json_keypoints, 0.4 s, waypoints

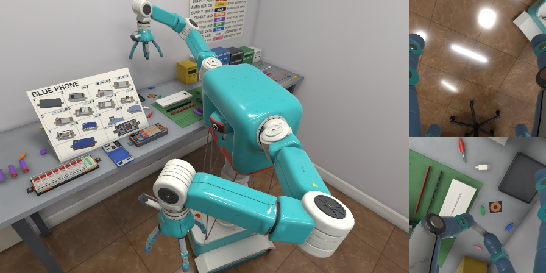R 325 -481 295, 1 0 -100, 3 -100 0, 20, tips 0 -15 123, 75 0 122, 0 19 124, -76 0 122. L 423 413 155, 0 0 -100, 0 -100 0, 126, tips 0 73 123, 73 0 123, 0 -73 123, -73 0 123. Base. Camera 500 718 729, -31 -72 -62, -93 36 6
{"right": {"points": [324.1, -481.4, 415.4, 324.7, -460.8, 295.5, 325.7, -500.9, 295.3], "thumb": [0.0, -15.0, 123.2], "index": [75.2, 0.0, 122.1], "middle": [0.0, 18.6, 124.0], "ring": [-75.7, 0.0, 122.0]}, "left": {"points": [423.2, 413.5, 275.4, 423.0, 340.4, 155.4, 423.0, 486.5, 155.3], "thumb": [0.0, 72.7, 123.1], "index": [72.8, 0.0, 123.1], "middle": [0.0, -72.8, 123.1], "ring": [-72.8, 0.0, 123.1]}, "base": [0.0, 0.0, 0.000]}

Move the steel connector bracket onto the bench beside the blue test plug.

{"right": {"points": [290.1, -584.8, 318.1, 292.8, -572.3, 198.1, 290.4, -597.7, 198.1], "thumb": [0.0, -2.2, 116.4], "index": [75.9, 0.0, 121.6], "middle": [0.0, -0.3, 114.7], "ring": [-75.6, 0.0, 122.0]}, "left": {"points": [422.9, 413.4, 275.4, 422.8, 340.3, 155.4, 422.8, 486.4, 155.4]}, "base": [0.2, 0.0, 0.000]}
